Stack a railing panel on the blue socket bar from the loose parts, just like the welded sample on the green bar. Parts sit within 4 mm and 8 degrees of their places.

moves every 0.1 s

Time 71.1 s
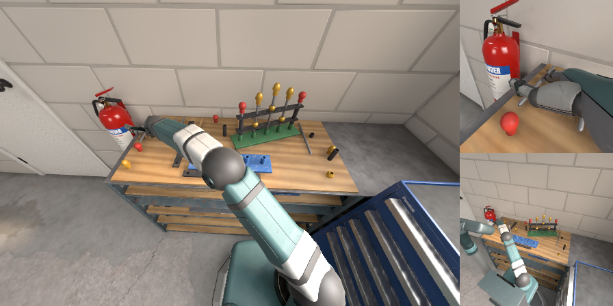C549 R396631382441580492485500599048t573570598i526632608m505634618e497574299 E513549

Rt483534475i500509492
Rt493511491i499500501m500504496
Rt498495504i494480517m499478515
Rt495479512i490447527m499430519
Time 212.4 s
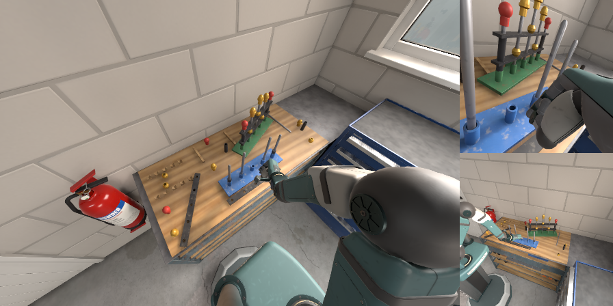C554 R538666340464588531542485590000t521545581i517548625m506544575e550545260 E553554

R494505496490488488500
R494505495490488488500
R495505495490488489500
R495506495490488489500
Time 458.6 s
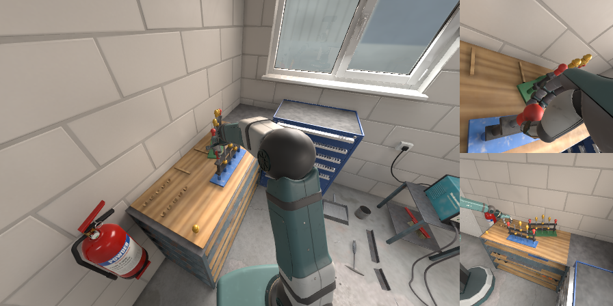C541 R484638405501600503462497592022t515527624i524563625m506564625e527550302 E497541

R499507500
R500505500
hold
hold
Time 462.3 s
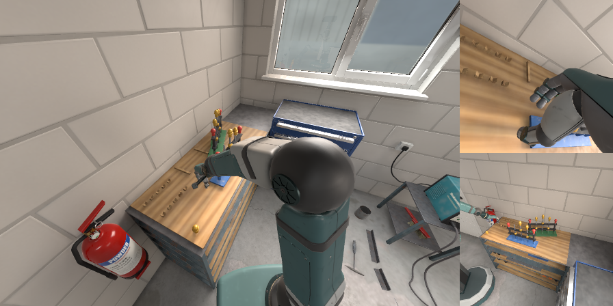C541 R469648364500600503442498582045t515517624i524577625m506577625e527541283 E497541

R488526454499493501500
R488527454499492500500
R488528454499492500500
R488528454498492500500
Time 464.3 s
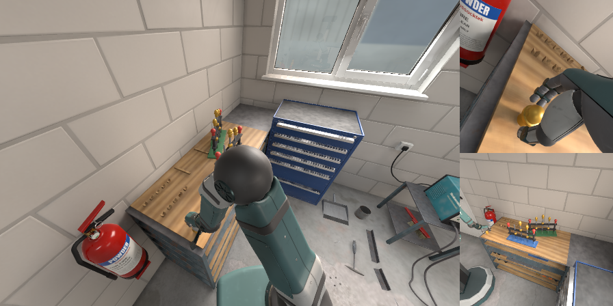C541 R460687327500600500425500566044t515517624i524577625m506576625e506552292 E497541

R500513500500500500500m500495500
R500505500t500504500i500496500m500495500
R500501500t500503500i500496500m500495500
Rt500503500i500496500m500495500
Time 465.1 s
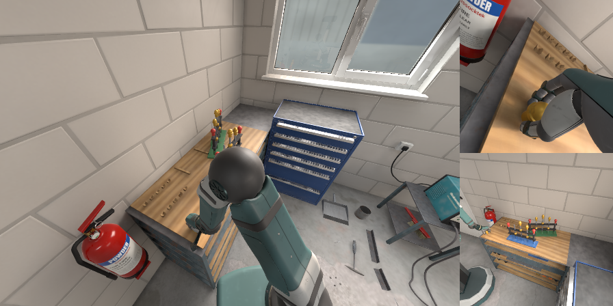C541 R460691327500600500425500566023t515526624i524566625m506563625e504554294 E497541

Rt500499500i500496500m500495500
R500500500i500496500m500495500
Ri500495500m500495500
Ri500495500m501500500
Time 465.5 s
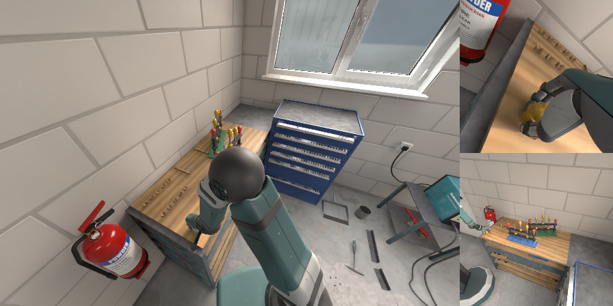C541 R460691327500600500425500566019t515525624i524560625m506558626e504554294 E497541

Ri500495500
R501494500i500495500m500501499
R500485500t500505499i500498499m500496498
R501475503500501500500t501512498i499496498m499493498
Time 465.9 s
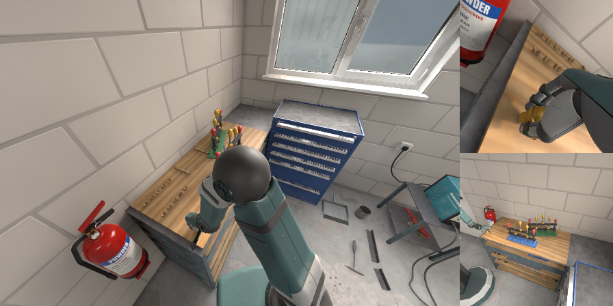C541 R460687327500600500425500566018t515525624i524557625m507559625e506552292 E497541

R503470507500502500500t501518495i499495497m499490496
R507467517500504500500t501519495i498494498m499490496
R511464529500507499500t501518495i499493498m499488495
R515463537500509499500
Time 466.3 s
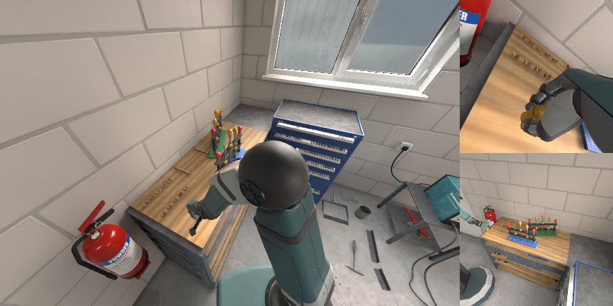C541 R463673336500600500430500571013t516529624i524556625m506559626e516545286 E497541

R517464541501510500500i499493497
R518465543501510500500t500516495m500487494
R518465544500510500500
R519465545500509499500
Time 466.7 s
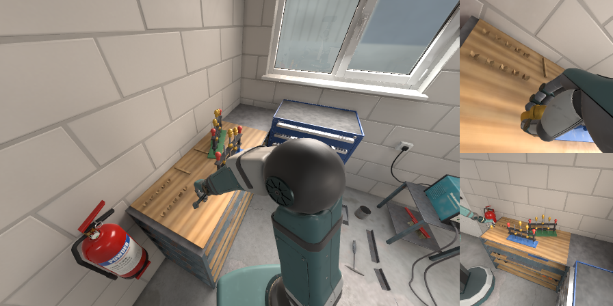C541 R469660351500600500440500580013t516529624i524555624m506559626e525542283 E497541

R519466545501509500500
R519466544501509500500
R519466544500508500500
R519467544500508500500
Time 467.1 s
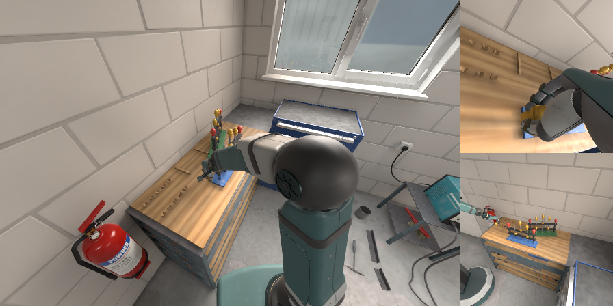C541 R476644372500600500451500587013t516529624i524555624m507558626e529541284 E497541

R519468545501508500500
R519469546501507500500
R519470547500507500500t499516495i499495498
R519472548500507500500
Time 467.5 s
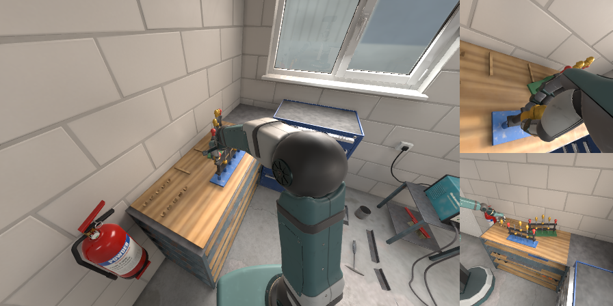C541 R483631391500600500461500592013t516529624i524555624m507559626e530543290 E497541

R518476549501507500500
R517482550501506500500
R515491552500505500500
R512499548500504500500
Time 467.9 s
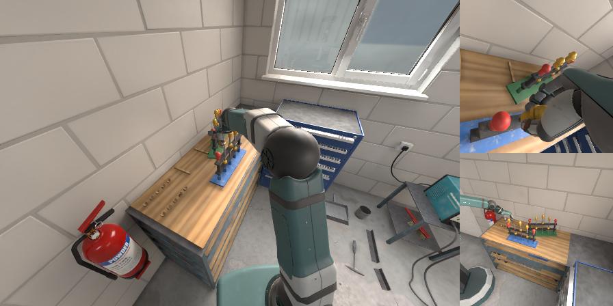C541 R489625412500600500469500595013t516529624i524555624m507559626e528549302 E497541

R510504540501503500500
R507507527501502500500i498496499m499486493
R504510514
R502510505
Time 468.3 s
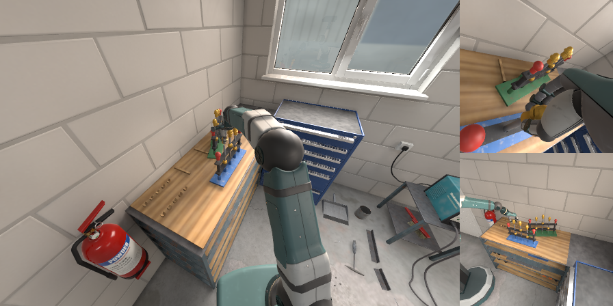C541 R491629422500600500472500596013t516529624i523556625m507559626e527556312 E497541

hold
hold
hold
hold
R500499500502498499500
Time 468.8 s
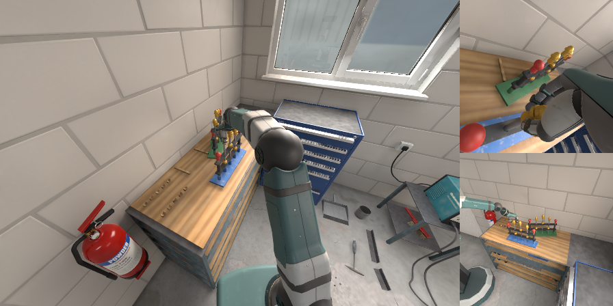C541 R492630422500600500472500596013t516529624i523556625m507559626e527556313 E497541

R499499499503495497500
R499499498504494496500
R499499498504493496500
R499499499505493496500
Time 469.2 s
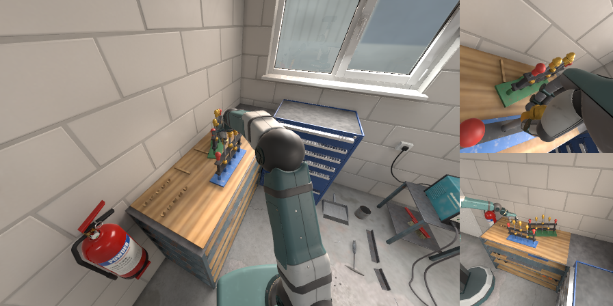C541 R491630422505600506464497593013t516529624i523556625m507559626e527555311 E497541

R499499499505493496500
R499499498504493496500
R500499498504493496500
R500499498505493496500t499516496m499485492
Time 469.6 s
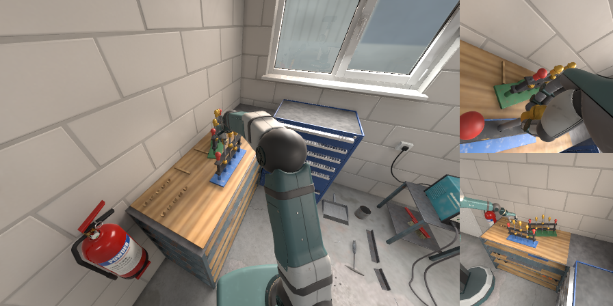C541 R491630422510599513454493589013t516529624i523556625m507559626e527554310 E497541

R499499499505493496500
R499499499504494496500
R500500499503496497500
R500499499502497498500
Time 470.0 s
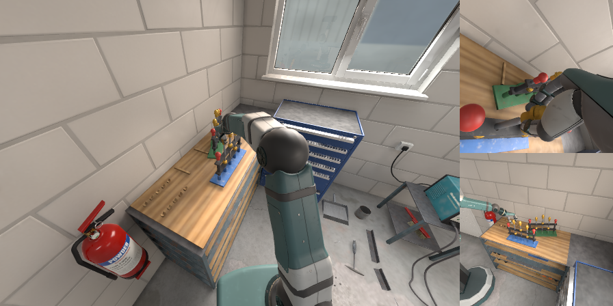C541 R491630422514597520447490584014t515528624i523555625m508558626e528553308 E497541

Ri500497499m497486493
R500500499500500500500
R500500500
R500500500m499485492
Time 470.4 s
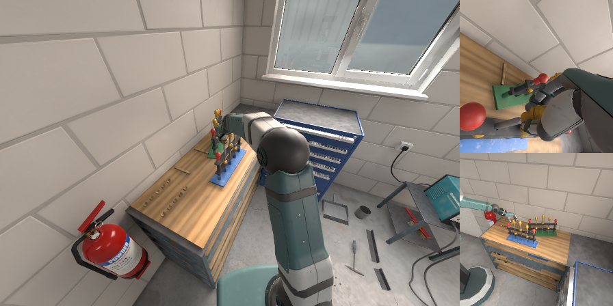C541 R491630421515597521446490583013t515529624i524555625m506558626e528553308 E497541

R500503500500499499500
R499507499501498498500
R499510499
R500511499
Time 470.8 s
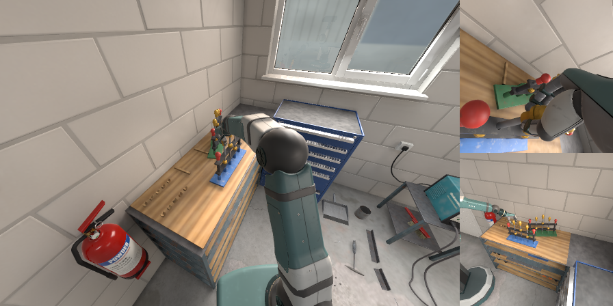C541 R491632421515596522444490582013t515529624i524555625m508558626e527554309 E497541

R500511500500500500500
R500510500
hold
R501501499
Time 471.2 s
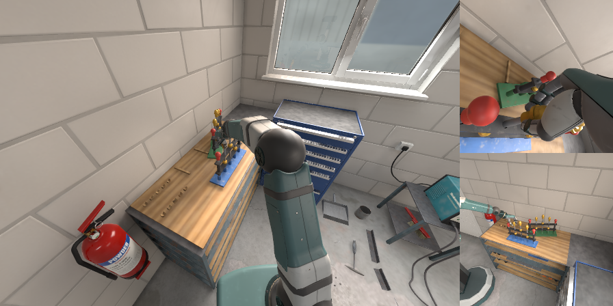C541 R491636421516596522444490582013t515529624i524555625m508558626e527554310 E497541

hold
hold
R500500500t500513496i499498499m498489494
Rt500504499i500499500m499496498
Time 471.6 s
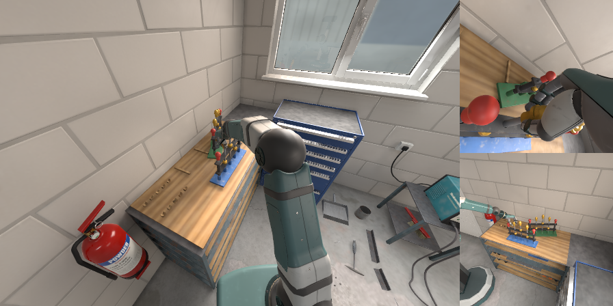C541 R491636421516596522444490582014t515529624i524555625m508558626e527554310 E497541

Rt500499500i500501500m500501500
Rt500497500i500503500m501503500
Rt500495500i500505500m501505500
Rt500484500i501519500m500518499
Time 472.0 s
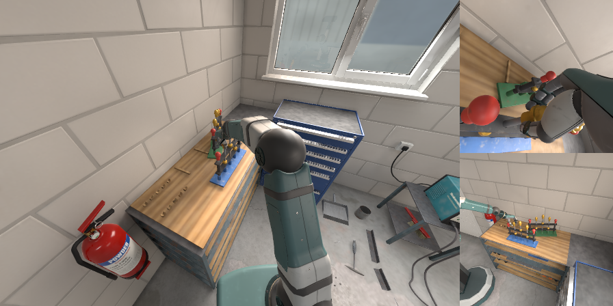C541 R491636421516596522444490582022t515524624i524559625m508563626e527554310 E497541

R500500500t500486500i500520501m499518499
Rt500494500i500515500m498512499
Ri499506500
hold
R500499500
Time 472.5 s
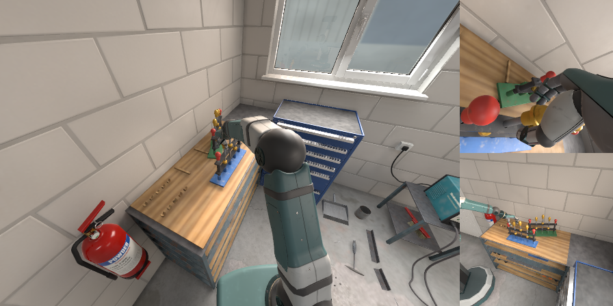C541 R491636421516596522444490582047t515515624i524577625m507578625e527554310 E497541

R499491498
R497481496500499500500
R495468492
R494459490500498500500
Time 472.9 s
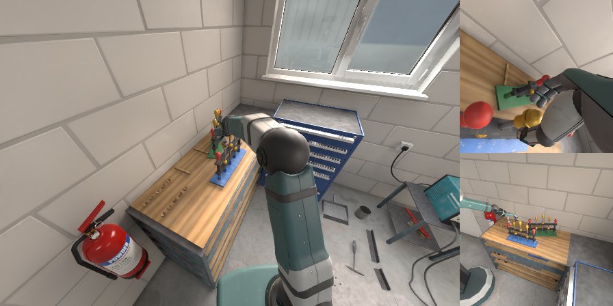C541 R490629420515596522443490582047t515516624i524577625m507578625e527552307 E497541

R493453489
R492451489500498500500
R492454489
R493458491499498500500
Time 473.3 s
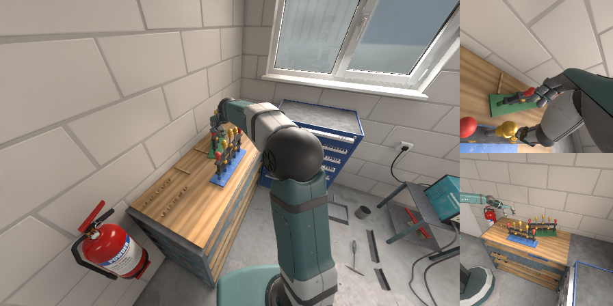C541 R487609415515596523441490580047t515516624i524577625m507578625e529548300 E497541

R495468493
R496480495
R498490498
hold
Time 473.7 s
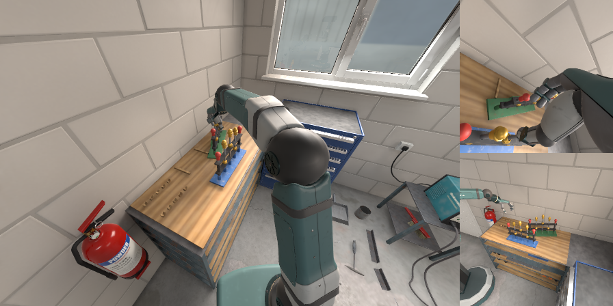C541 R485599413514596522440491579047t515516624i524577625m507578625e529546297 E497541

hold
hold
hold
hold
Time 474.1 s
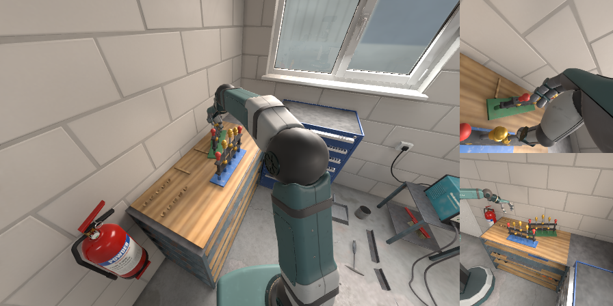C541 R485599413514596522440491580047t515516624i524577625m507578625e529546297 E497541

hold
hold
hold
hold
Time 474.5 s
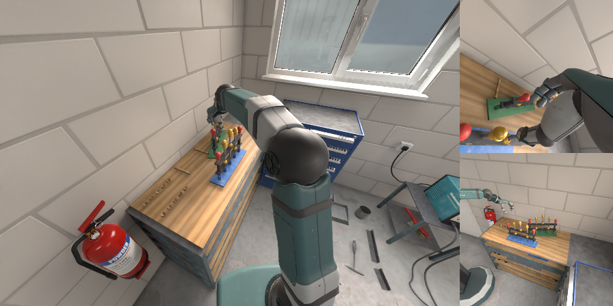C541 R485599413514596522440491580047t515516624i524577625m507578625e529547297 E497541

done
